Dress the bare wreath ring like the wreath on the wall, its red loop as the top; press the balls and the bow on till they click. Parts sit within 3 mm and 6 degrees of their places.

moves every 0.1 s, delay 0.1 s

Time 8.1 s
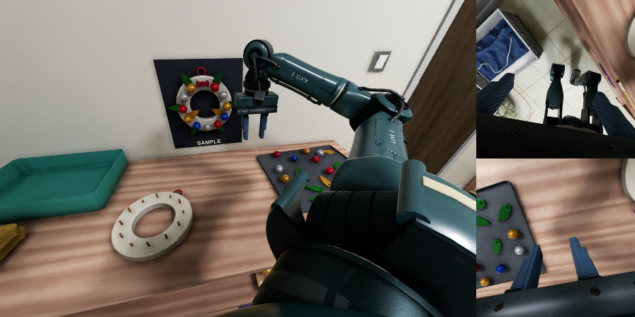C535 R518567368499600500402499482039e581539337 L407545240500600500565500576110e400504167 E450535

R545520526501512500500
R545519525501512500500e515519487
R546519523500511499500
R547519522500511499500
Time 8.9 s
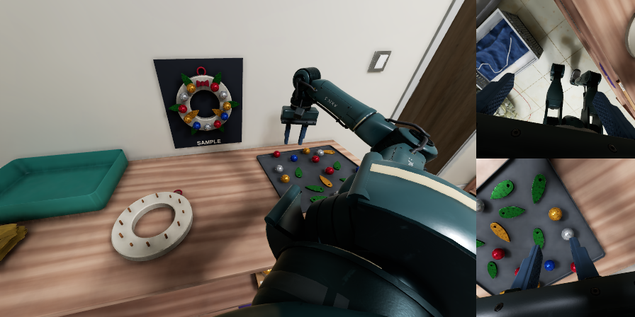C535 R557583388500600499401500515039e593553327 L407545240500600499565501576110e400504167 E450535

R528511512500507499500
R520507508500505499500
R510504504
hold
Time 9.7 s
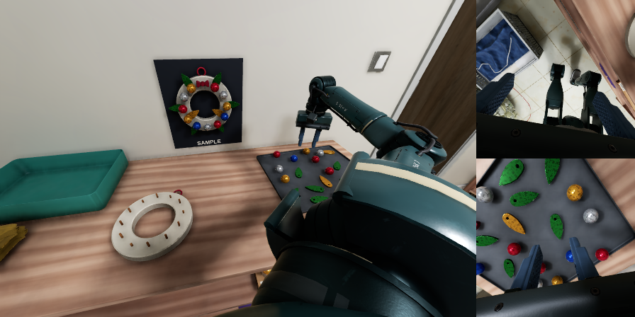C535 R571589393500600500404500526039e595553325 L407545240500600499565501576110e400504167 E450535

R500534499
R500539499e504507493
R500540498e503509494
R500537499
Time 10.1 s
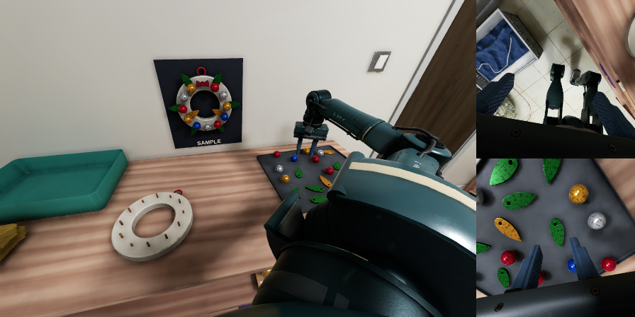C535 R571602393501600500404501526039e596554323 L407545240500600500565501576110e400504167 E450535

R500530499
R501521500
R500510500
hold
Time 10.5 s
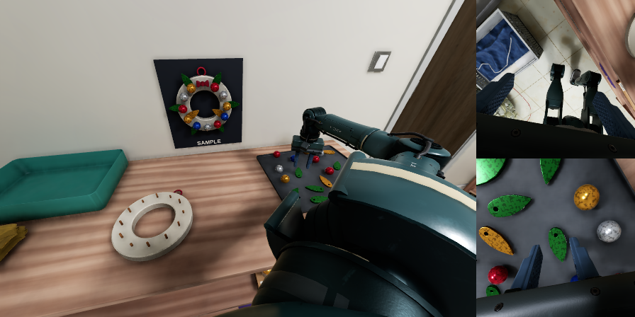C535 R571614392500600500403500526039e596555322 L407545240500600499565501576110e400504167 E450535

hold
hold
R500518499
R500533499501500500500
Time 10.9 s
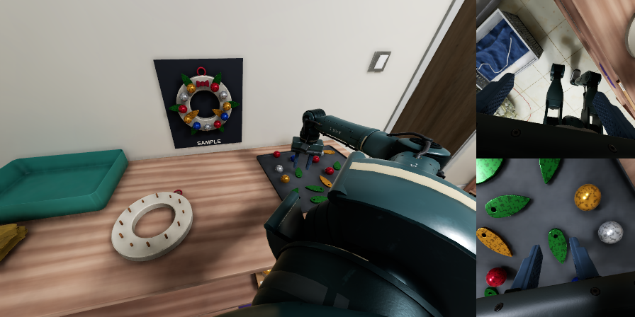C535 R571616392500600500403500526039e596555323 L407545240500600500565501576110e400504167 E450535

R500531499
R500518500
R500510500
R500505500
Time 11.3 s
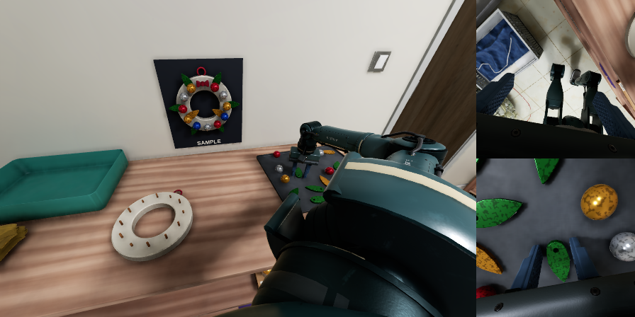C535 R571627392500600500403500526039e596555323 L407545240500600500565501576110e400504167 E450535

R500502500
hold
hold
R500501500500500500487
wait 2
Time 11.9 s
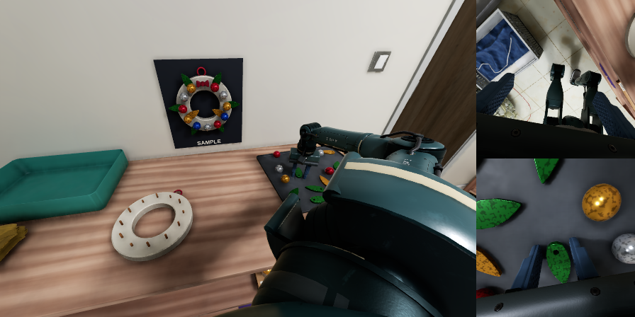C535 R571628392500600500403500526034e596554324 L407545240500600500565501576110e400504167 E450535

hold
hold
hold
R500490500
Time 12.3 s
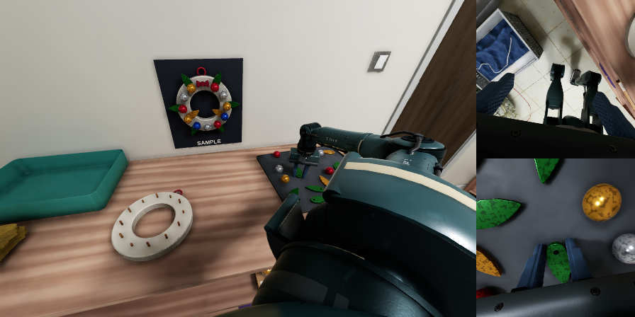C535 R571628392500600500403500526029e596554324 L407545240500600500565501576110e400504167 E450535

R499479500
R498468499500499500500
R495463498499497500500
R483463495499496500500
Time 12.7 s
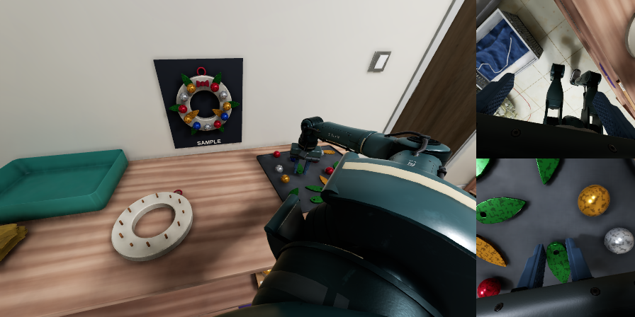C535 R570620392500600501403500526029e597554322 L407545240500600499565501576110e400504167 E450535

R469467492500495500500
R456476490500494500500
R449487488500494500500
R445495486499495500500
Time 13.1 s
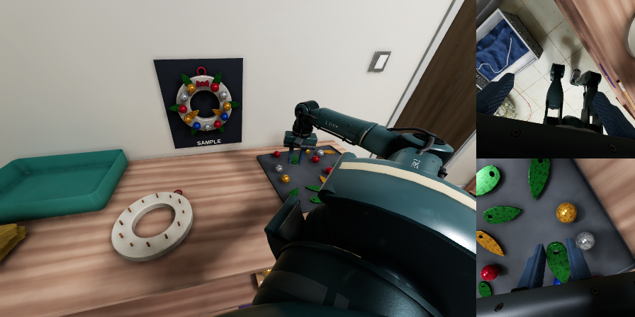C535 R559606389500600501402500519029e596552324 L407545240500600499565501576110e400504167 E450535

R443499485499495500500
R443500486500495501500
R443500486500495501500
R443500486500494501500
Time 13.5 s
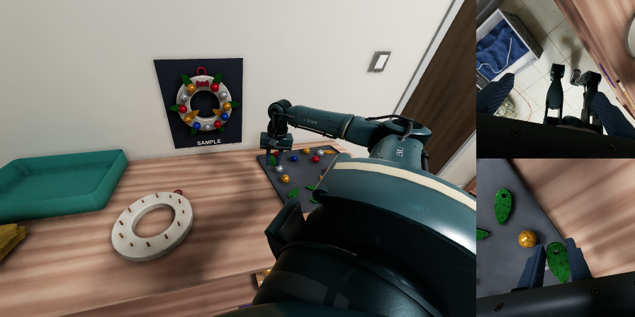C535 R535605383500600500401500511029e589548331 L407545240500600499565501576110e400504167 E450535

R443500486500494500500
R444500486500495500500e465484522
R443499486500495501500e460480521
R443499486500494501500e457483520
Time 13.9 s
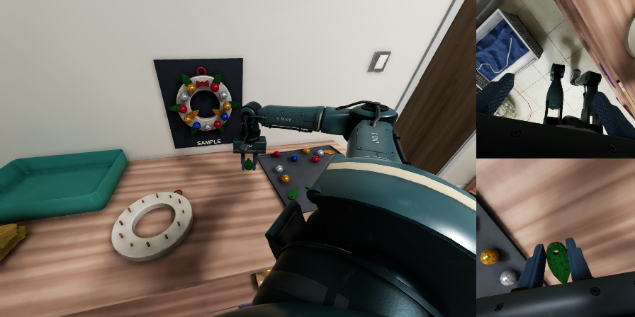C535 R511605377500600500400500503029e576542341 L407545240500600499565501576110e400504167 E450535

R443499487500494500500e455486517
R443501486500495500500e451488515
R443500486500495501500e452489511
R443499485500494501500
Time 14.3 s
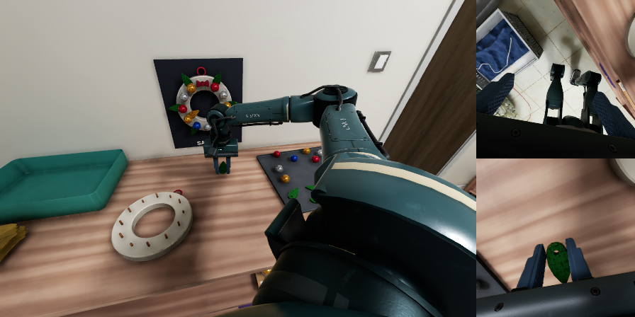C535 R487605371501600500400501495029e557535348 L407545240500600499565501576110e400504167 E450535

R444499486500494501500
R443500486500495500500
R443500486500495500500
R443500486500494501500
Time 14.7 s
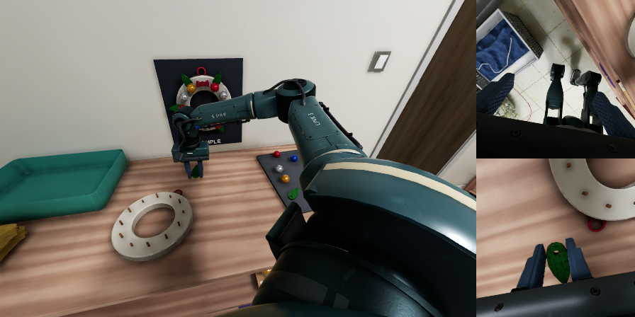C535 R463605365500600500401500487029e534533351 L407545240500600499565501576110e400504167 E450535

R445500486500494501500
R450501487500495501500
R456502489501496500500e457502485
R468504492501497500500
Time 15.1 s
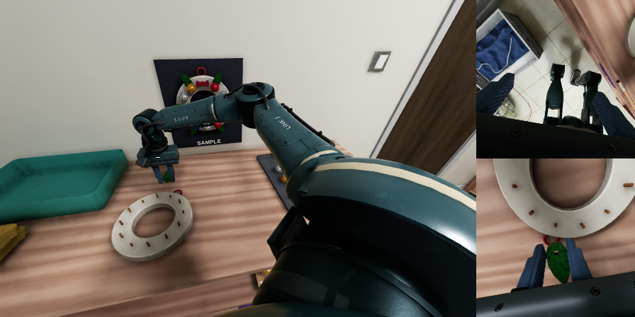C535 R440605360500600500402500479029e512534347 L407545240500600499565501576110e400504167 E450535

R479505495500498501500
R490504498500499501500
hold
hold
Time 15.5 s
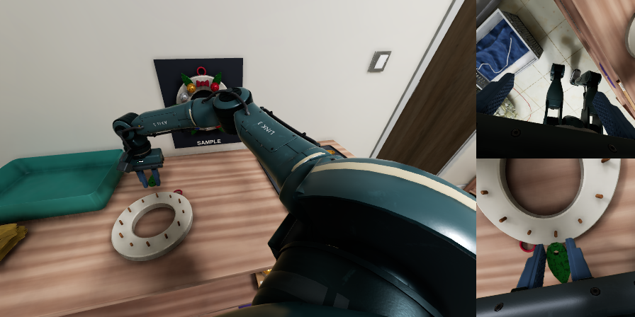C535 R430607357500600500403500476029e502536343 L407545240500600499565501576110e400504167 E450535

hold
hold
R501514500
R501526499
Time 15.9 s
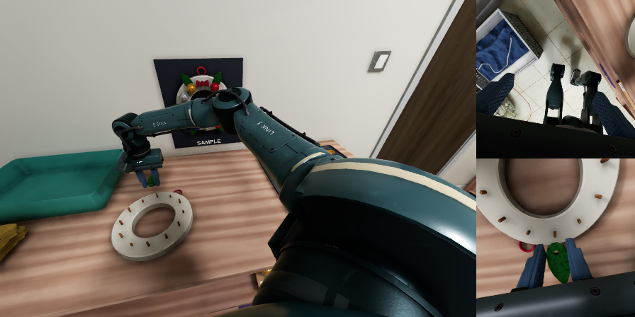C535 R430607357499600500403500476029e502536343 L407545240500600499565501576110e400504167 E450535

R502527499
R501517500
R500510500
R500508500
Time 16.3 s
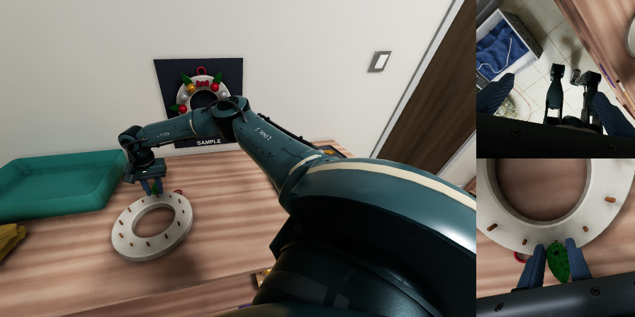C535 R431616357500600500403500476029e502540343 L407545240500600500565501576110e400504167 E450535

R500509500
R500511500
R500511500
R500509500
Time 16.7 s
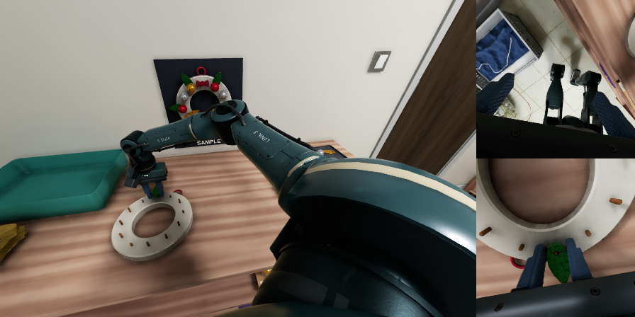C535 R431621357500600500403500476029e501542343 L407545240500600499565501576110e400504167 E450535

R500505501
hold
hold
hold
R500500500500500500506
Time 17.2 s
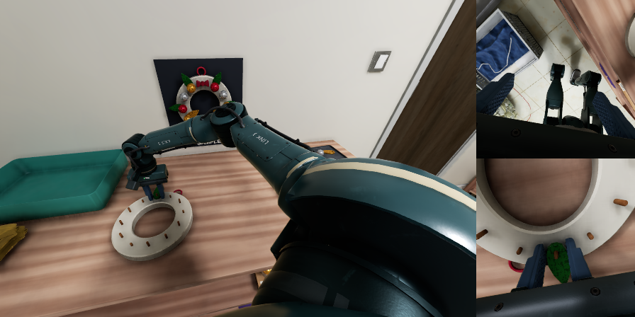C535 R431622357500600500403500476029e501544343 L407545240500600500565501576110e400504167 E450535

hold
hold
hold
R500495500
R500485500
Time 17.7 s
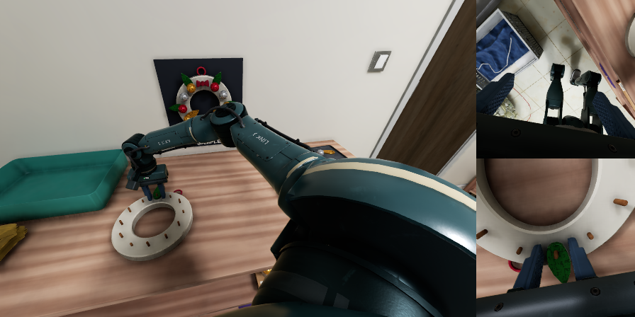C535 R431622357500600500403500476035e501544343 L407545240500600499565501576110e400504167 E450535

R505475500500502500500
R513469500500505500500
R527472501500507500504
R542479502500510500500
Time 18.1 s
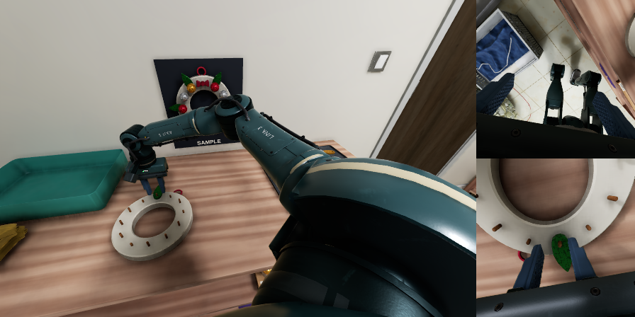C535 R433613357499600500402500479035e505539344 L407545240500600499565501576110e400504167 E450535

R553489502500511499500e552483513
R557495502499512499500
R558499502499512500500
R559501502500512500500
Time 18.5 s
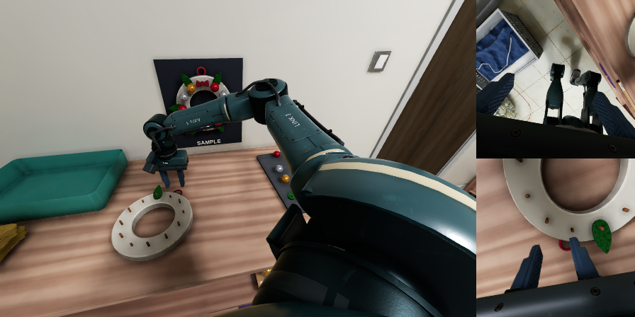C535 R453607357500600501400500494039e525532350 L407545240500600500565501576110e400504167 E450535

R559501502500512499500
R558500502499512499500
R558500502499512499500
R559501502500512499500
